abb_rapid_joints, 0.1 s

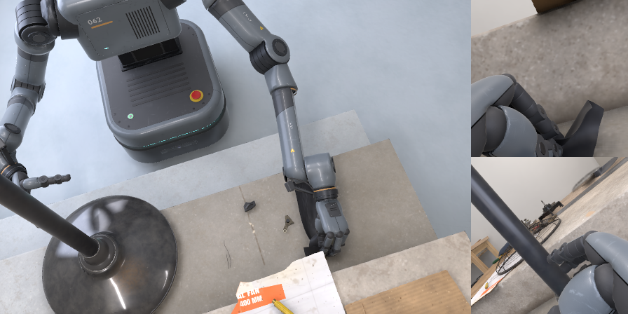R joints -8 30 18 129 77 -47 49, 542 -269 222, 35 92 -18, 94 -34 9, 96, tips 17 -13 122, 29 106 124, 6 107 125, -18 107 121. L joints 40 37 -32 53 41 -8 33, 817 327 20, 55 -32 -77, -83 -19 -52, 0, tips 16 -40 124, 24 -50 125, 6 -47 124, -14 -43 56. Torso joints 152. Camera 1102 163 1302, -44 1 -90, 27 95 -12
T_ROB_R: MoveAbsJ [-7.7,29.8,18.4,129.2,76.7,-47.5,49.0], vmax, fine, tool0;
T_ROB_R: g_MoveTo 96.0;
T_ROB_R: Set_thumb [16.8,-12.7,121.9];
T_ROB_R: Set_index [29.1,105.9,123.5];
T_ROB_R: Set_middle [5.6,107.0,124.6];
T_ROB_R: Set_ring [-18.0,106.8,121.1];
T_ROB_L: MoveAbsJ [39.5,36.6,-32.4,53.5,41.2,-8.1,33.3], vmax, fine, tool0;
T_ROB_L: g_MoveTo 0.0;
T_ROB_L: Set_thumb [15.6,-39.6,123.8];
T_ROB_L: Set_index [23.7,-49.8,124.7];
T_ROB_L: Set_middle [5.6,-47.2,123.7];
T_ROB_L: Set_ring [-13.6,-43.2,56.1];
Set_torso [151.7];

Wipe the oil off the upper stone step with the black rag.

T_ROB_R: MoveAbsJ [-7.6,29.8,18.3,129.1,76.6,-47.5,49.1], vmax, fine, tool0;
T_ROB_L: MoveAbsJ [40.9,36.4,-34.3,51.0,43.2,-7.0,32.7], vmax, fine, tool0;
T_ROB_L: Set_thumb [21.3,-71.2,108.6];
T_ROB_L: Set_index [22.6,-31.2,116.5];
T_ROB_L: Set_middle [5.6,-33.8,115.7];
T_ROB_L: Set_ring [-13.4,-42.7,56.3];
